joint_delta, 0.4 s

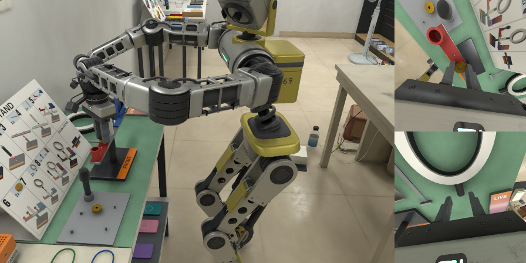R joints 94 15 -122 45 -55 84 34, 548 -176 859, -25 5 -97, -19 -98 0, 40. L joints 96 34 -94 86 95 -89 -90, 502 155 951, 1 0 -100, 61 -79 0, 25. Torso joints 379. Base. Camera 324 1006 1472, -11 -85 -52, -99 12 1

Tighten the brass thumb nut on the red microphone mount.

L505503491503509505671515 B500500500
